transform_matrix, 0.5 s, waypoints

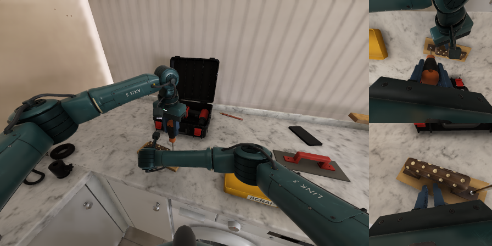R 539 136 34, 67 10 -74, 12 -99 -2, 14. L 528 51 199, 1 -2 -100, 48 87 -1, 32. Base. Head 0 35. Camera 116 0 529, 82 0 -58, 0 -100 0
right matrix: 0.735 0.122 0.667 0.539 0.078 -0.992 0.095 0.136 0.674 -0.018 -0.739 0.034; gripper: 0.014
left matrix: -0.875 0.485 0.007 0.528 0.485 0.874 -0.017 0.051 -0.014 -0.011 -1.000 0.199; gripper: 0.032
base: 0.000 0.000 0.000
head: 0.000 0.619

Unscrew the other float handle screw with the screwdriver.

right matrix: 0.744 0.120 0.657 0.539 0.076 -0.993 0.095 0.135 0.664 -0.020 -0.748 0.027
left matrix: -0.754 0.657 0.004 0.528 0.657 0.754 -0.018 0.051 -0.014 -0.011 -1.000 0.187; gripper: 0.000
head: 0.003 0.618
